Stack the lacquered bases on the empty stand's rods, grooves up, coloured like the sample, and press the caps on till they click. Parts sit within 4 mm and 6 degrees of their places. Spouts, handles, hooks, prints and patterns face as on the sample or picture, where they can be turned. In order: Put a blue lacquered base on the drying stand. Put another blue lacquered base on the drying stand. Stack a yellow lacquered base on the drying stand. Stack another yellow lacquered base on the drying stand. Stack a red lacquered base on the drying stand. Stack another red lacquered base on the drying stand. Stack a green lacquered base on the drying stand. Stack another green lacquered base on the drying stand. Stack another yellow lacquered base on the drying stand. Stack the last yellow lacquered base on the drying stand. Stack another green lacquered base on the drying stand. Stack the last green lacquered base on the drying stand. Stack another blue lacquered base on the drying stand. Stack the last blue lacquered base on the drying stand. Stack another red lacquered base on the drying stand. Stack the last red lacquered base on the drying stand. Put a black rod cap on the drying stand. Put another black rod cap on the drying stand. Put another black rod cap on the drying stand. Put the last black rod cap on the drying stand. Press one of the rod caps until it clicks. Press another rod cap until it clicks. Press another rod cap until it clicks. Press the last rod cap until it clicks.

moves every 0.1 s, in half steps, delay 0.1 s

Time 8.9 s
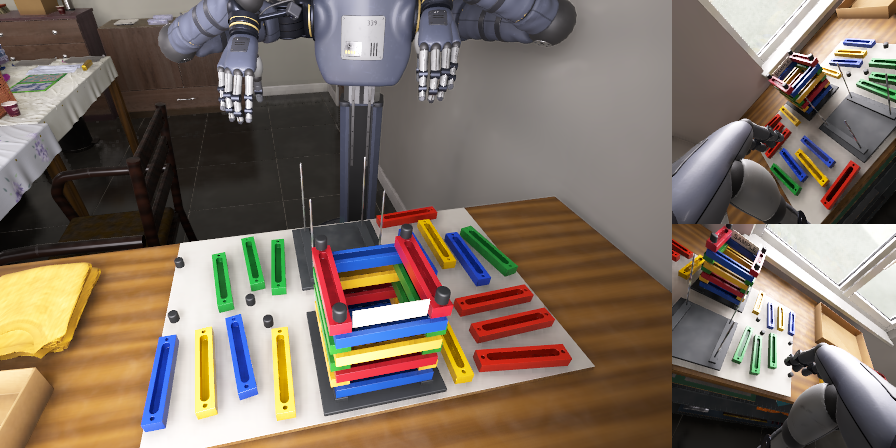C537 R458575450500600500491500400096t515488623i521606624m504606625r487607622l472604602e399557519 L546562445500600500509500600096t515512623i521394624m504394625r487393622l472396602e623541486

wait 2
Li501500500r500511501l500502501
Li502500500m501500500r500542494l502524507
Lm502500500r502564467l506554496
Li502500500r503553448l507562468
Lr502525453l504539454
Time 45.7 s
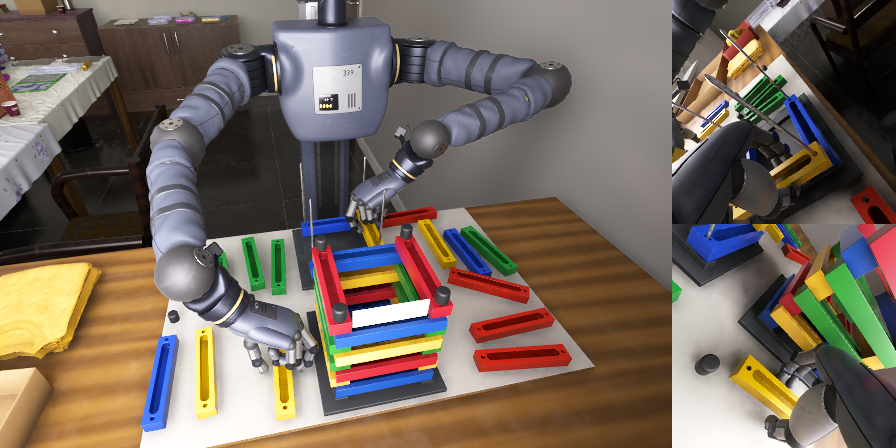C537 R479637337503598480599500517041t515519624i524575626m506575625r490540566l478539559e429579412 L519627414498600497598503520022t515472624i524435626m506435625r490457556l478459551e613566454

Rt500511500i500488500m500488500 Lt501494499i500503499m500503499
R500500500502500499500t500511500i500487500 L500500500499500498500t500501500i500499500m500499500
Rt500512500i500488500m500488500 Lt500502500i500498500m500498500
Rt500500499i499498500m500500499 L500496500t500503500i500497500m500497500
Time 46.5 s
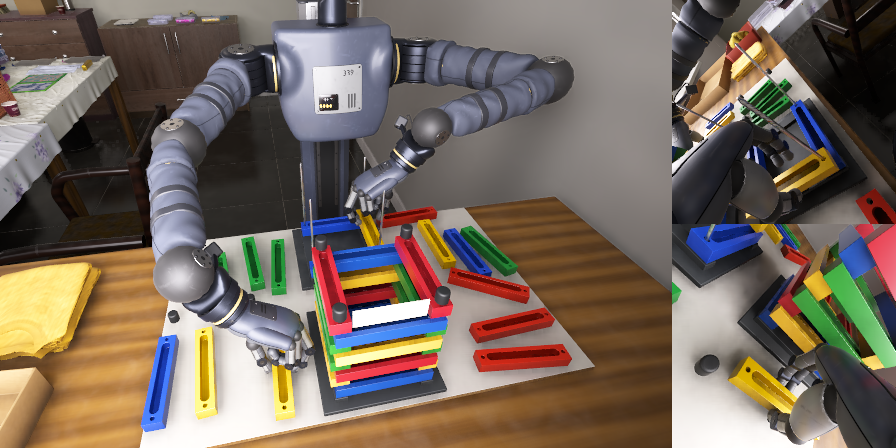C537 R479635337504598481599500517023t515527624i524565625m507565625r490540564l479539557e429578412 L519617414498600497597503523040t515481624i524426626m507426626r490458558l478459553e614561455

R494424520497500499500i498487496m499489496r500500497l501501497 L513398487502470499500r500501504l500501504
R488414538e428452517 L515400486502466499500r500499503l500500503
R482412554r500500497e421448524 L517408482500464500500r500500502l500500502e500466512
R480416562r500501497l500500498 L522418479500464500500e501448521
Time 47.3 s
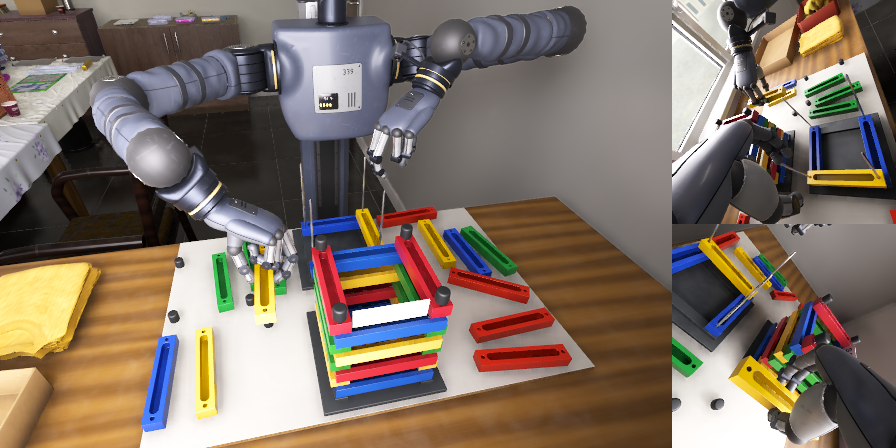C537 R473601358504598479599500517022t515527624i524565625m506565625r490541558l479540552e401561423 L529585404500600498573502568042t515482624i524425626m507425626r490459565l479461559e616541463

R489428573e457468534 L549512453500464500500r500501501l500500501
R498434579r499501499l500501499e460472534 L553528448500464500500
R511446585500498500500e463476535 L557542443500464500500
R523458589 L558552442500464500500
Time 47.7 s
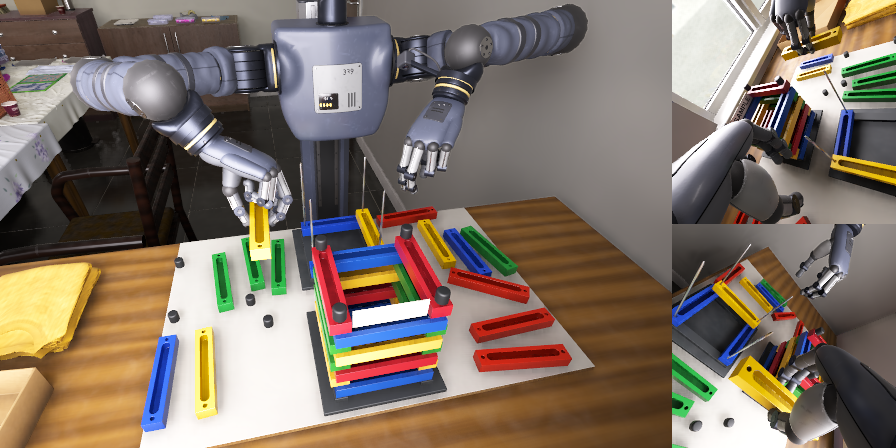C537 R472587375504598479598500518022t515527624i524565625m506565625r490542556l478541551e392555431 L540590393500600499552501585042t515482624i523426626m507425626r490460566l479461560e617542463

R534474592 L560556441500464500500
R544488593 L562556440500464500500
R549498590 L560556441500464500500e494516487
R549504582502498499500 L560556441499464498500e489514483
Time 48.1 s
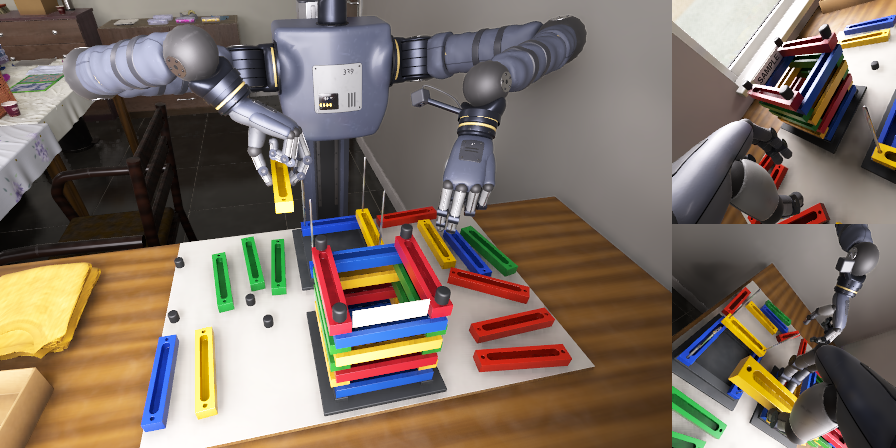C537 R481583395504598479598500518022t515527624i524565625m506565625r490542556l478542551e389553434 L554602380500600500528500596042t515482624i523426626m507425626r490460566l479461560e617547461

R539510565 L560554441499464498500e487518480
R526512545 L559556440500464500500
R512508523 L559556440500464500500
L558556442500464500500
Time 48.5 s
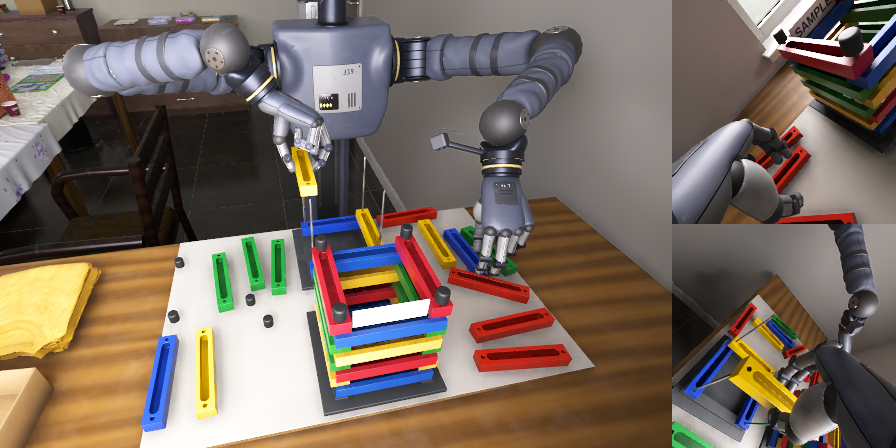C537 R487585405504598479598500519022t515527624i524565625m506565625r490542556l478542551e389552434 L565613368500600500504500600042t515482624i523426626m507425626r490460566l479461560e615550458

L558558442500464500500
L554558447499466498500
L536554463499478498500e476522477
R500500500 L517546482498490501500
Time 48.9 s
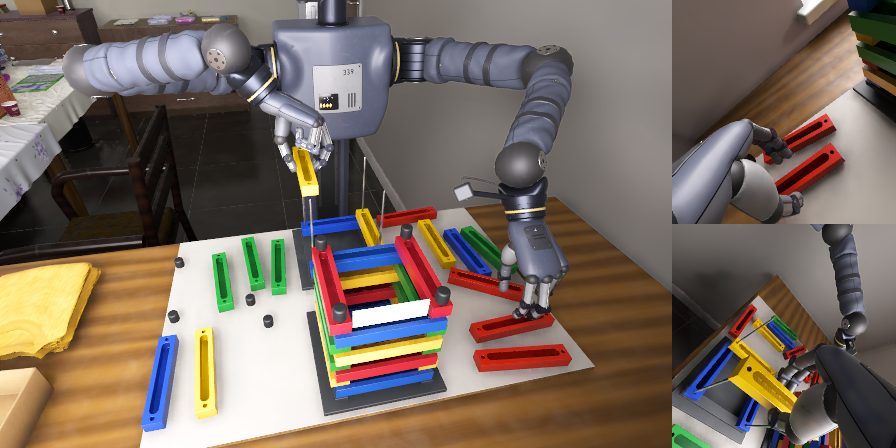C537 R487585405504598480598499519022t515527624i524565625m506565625r490542556l478542551e389552434 L577627356500600500478500598042t515482624i523426626m507425626r490460566l479461560e609558450

L504526495498496501500
hold
hold
hold
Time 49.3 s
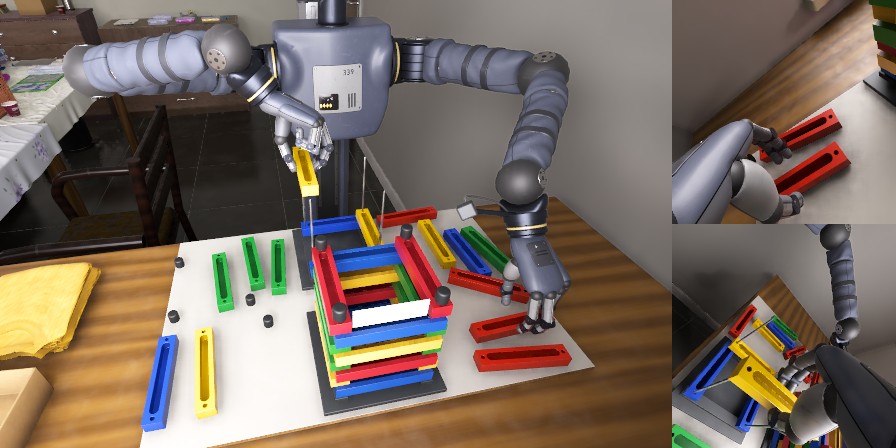C537 R487585405505598480598499519022t515527624i524565625m506565625r490542556l478542551e389552434 L578630356500600500476500597042t515482624i523426626m507425626r490460566l479461560e608560449

R499506498 L499502498
R501510497497498499500 L497508499
R501516497e497500502 L497518499
R500522500 L498526501
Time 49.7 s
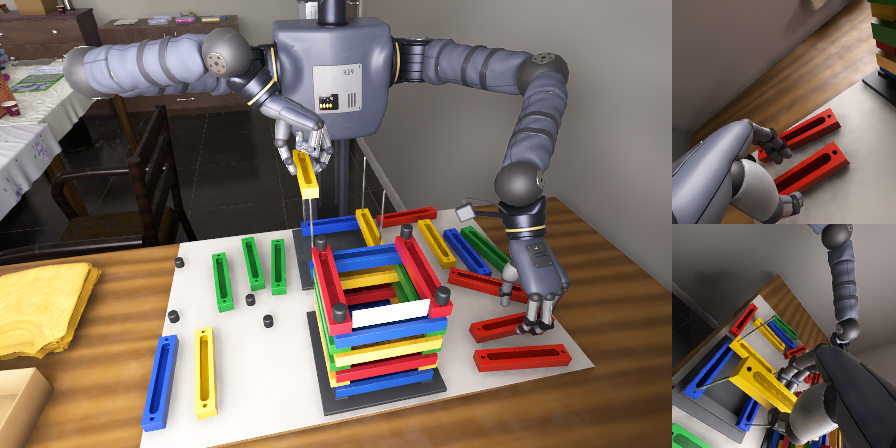C537 R487587405505598479598499520022t515527624i524565625m506565625r490542556l478542551e389553434 L578631355500600500477500597042t515482624i523426626m507425626r490460566l479461560e608561449

R500530500 L500528500
R500540500 L500526500
R500560500 L500514500
R498580501
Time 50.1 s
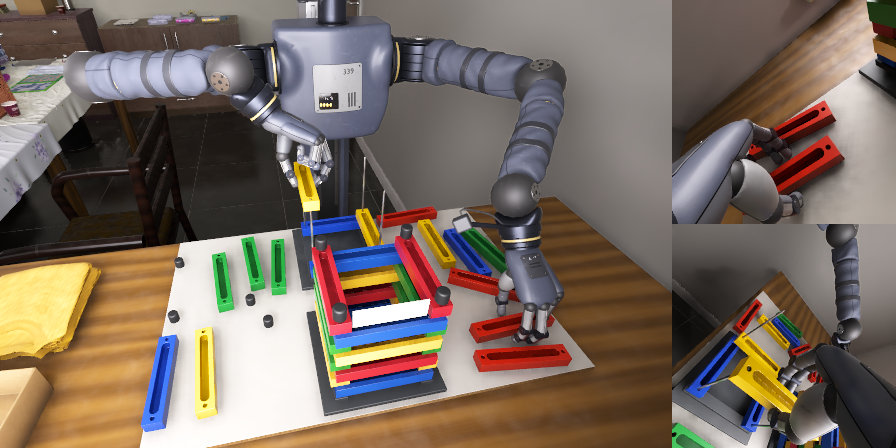C537 R487597405505598479598499520022t515527624i524565625m506565625r490542556l478542551e388556434 L578637355500600500477500597042t515482624i523426626m507425626r490460566l479461560e607564448

R498592501e496528500
R500594500
R500592500t501523493r500501499
R501586502
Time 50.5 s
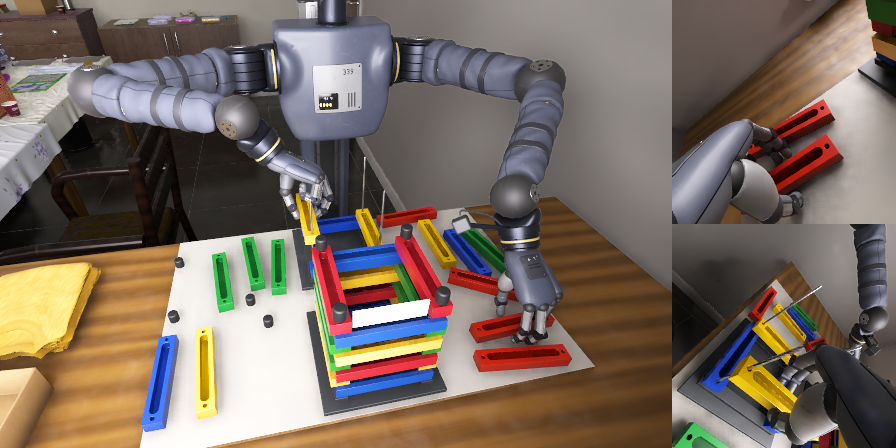C537 R487614405505598479598499520022t515527624i524565625m506565625r490542556l478542551e388561434 L578637355500600500477500597042t515482624i523426626m507425626r490460566l479461560e607564448

R500566500
R500542500 L500500500
R501520502
hold
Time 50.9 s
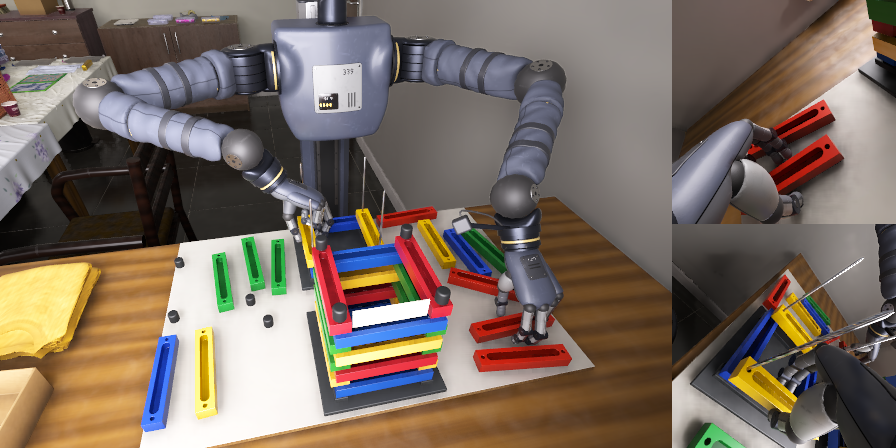C537 R487627405505598479598499520022t515527624i524565625m506565625r490543556l478542551e388567433 L578637355500600500477500597042t515482624i523426626m507425626r490460566l479461560e607564448

hold
R500500500
Rt501518495i499491498m500492497 Lt500495500i500505500m500505500
Rt500506499i500497499m500497499 L500500500501500497500t500488500i500513500m500513500
Rt500499500i500501500m500501500 Lt500488500i500513500m500513500
Rt500498500i500502500m500502500 Lt500488500i500507500m500511500
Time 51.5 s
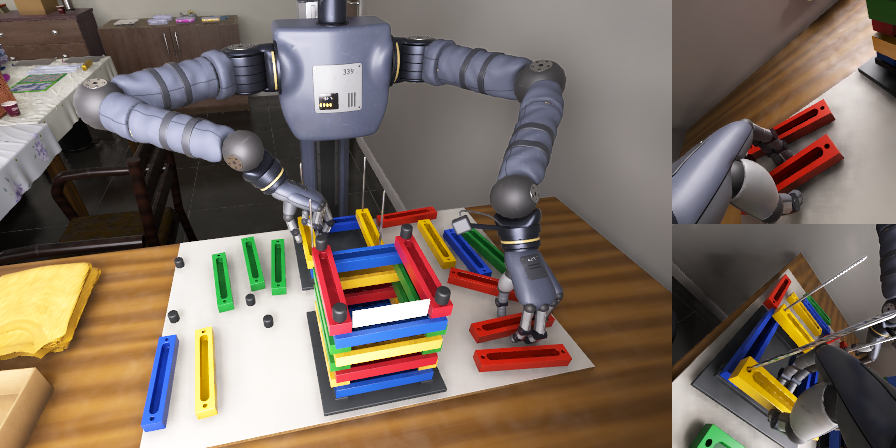C537 R487627405505598479598499520023t515527624i524565626m506565625r490543556l478542551e388567433 L578637355500600500477500597033t515478625i523430626m507430626r490460566l479461560e607564448

R500496500t500497500i500503500m500503500 Lt501496499i500504499m500502499
R500474500t500496500i500504500m500504500 Lt502486495i499507497m499506496r500500498l500500498
R499448498500502500500t500493500i500508500m500508500r500498504l500499504e496474505 L500496500t503478492i498512496m499510494r500500497
R494424494503510501500t500495500r500499503l500499503e495462508 L499470503t503474491i498513495m499511494l501500497
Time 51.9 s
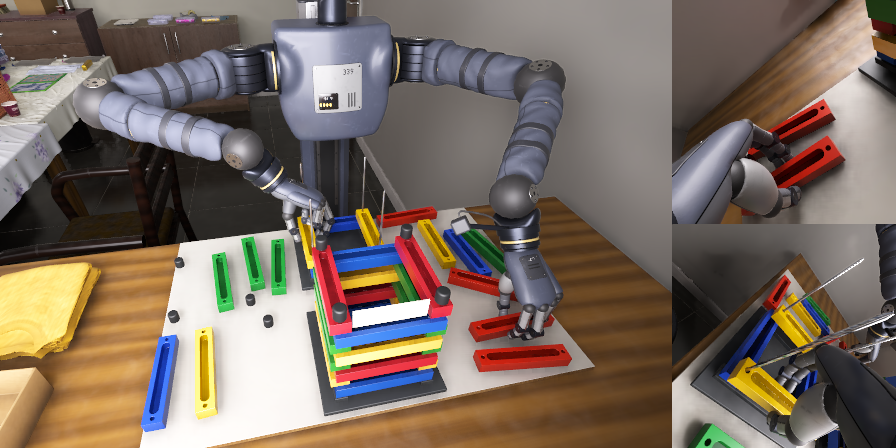C537 R487623405505598479598499520031t514522624i524569625m506569625r490543556l478542551e388565434 L578637355501600500477500597024t515474624i524436626m506435625r490460565l479461559e607564448

R488408489506520501500r500498507l501498506 L496440505m499511496r500500497
R481404481508528502500r500499504l501499503 L482418521499500503500r500500497l501499498e514456515
R476408477510532501500t501500500 L464410537l501500498e515442521
R471420473510532501500r500500502l500500502 L453412549500502500500r500500497l500500498
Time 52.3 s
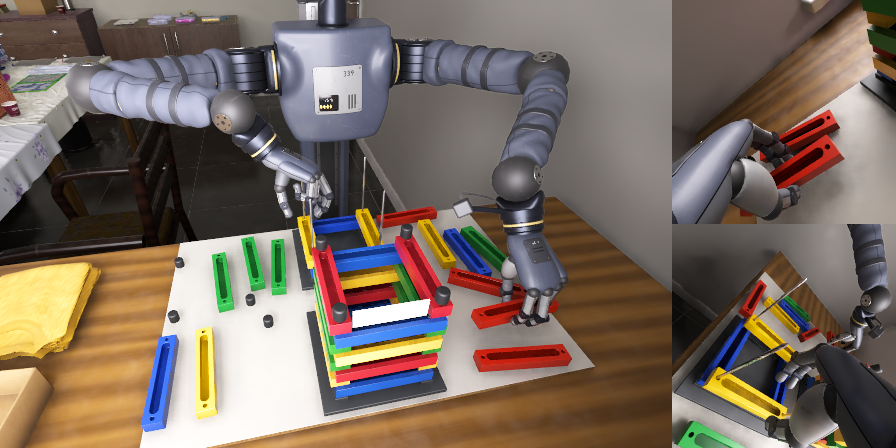C537 R485607402502598482600500507041t514519624i524575626m506575625r490540562l478540556e386559436 L576627357500600500477500597023t515473624i523436625m506436625r490460562l479460556e609558450

R466432469509534499500r500500502 L449418553
R462446462509534499500r500500502 L445418556r500500497l500500498
R459460457509534499500r500500502l500500502 L443420557500502500500e499448517
R452474454511534498500r500500502 L443420557t502475492r500499498l500499498
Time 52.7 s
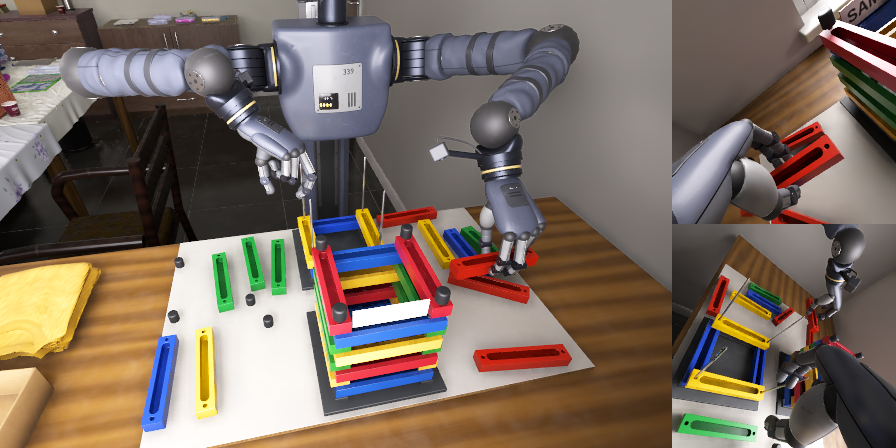C537 R478592396499599489598499482041t515519624i524575626m506575625r490540564l478539558e384554439 L565608368500600499477501597023t515473624i523436625m506436625r491460559l479460554e611547455

R447488449510534496500l501500501 L440422554503502501500
R442504444508534497500 L430428551503502501500
R441516443508532497500 L420438545r499499499l500499499
R450518451506524499500 L408450538e452458483
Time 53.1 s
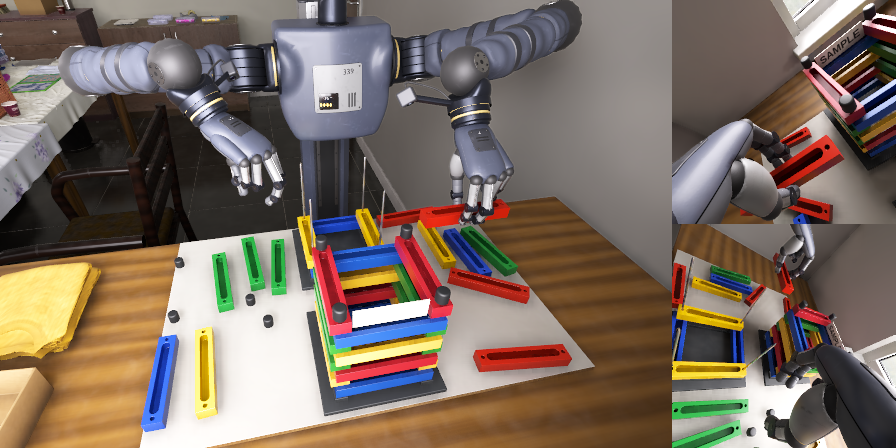C537 R467589385499600496591500458041t515519624i524575626m506575625r490540566l479539559e382554442 L552592380500600499479501598023t514473624i523436625m506436625r491459557l479459552e609537457

R463514464503518498500 L399464530500502500500e439460474
R479508482502510499500 L392478523r500499499e429470466
L390490517501502502500e422480462
L391500511e416486463
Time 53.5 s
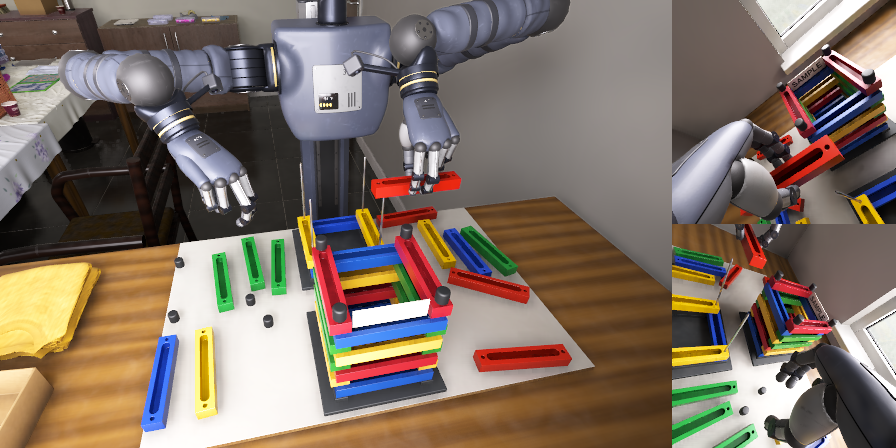C537 R458592377500600500584500445041t515519624i524575626m506575625r490540566l479539559e381556443 L528583387500600499480501598023t514473624i523436625m506436625r490458556l478458551e592528450

L398504507500502500500e415492466
L417508507500502500500e432498474
L442512506e451502481
R503500501 L472510504
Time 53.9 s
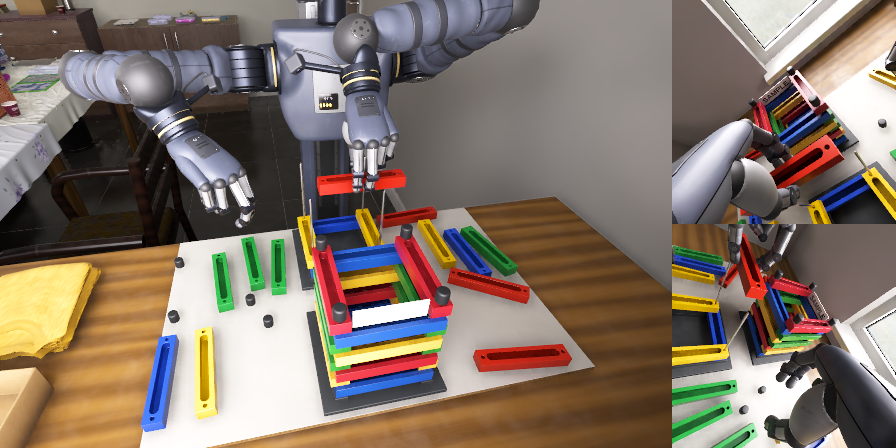C537 R458592377500600500584500445041t515519624i524575626m506575625r490540566l479539559e381556443 L510584389500600500481500598023t514473624i523436625m506436625r490458556l478458551e580527445

hold
L502500499
hold
hold
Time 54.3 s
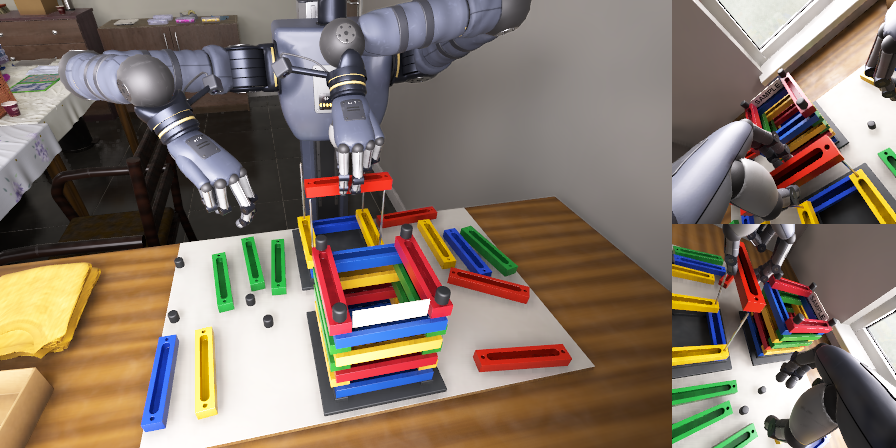C537 R459592377500600500584500445041t515519624i524575626m506575625r490540566l479539559e381556443 L506585389500600500481500598023t514473624i523436625m506436625r490458556l478458551e576528444

L498504501
L501508502501498497500
L503514501
L500520500
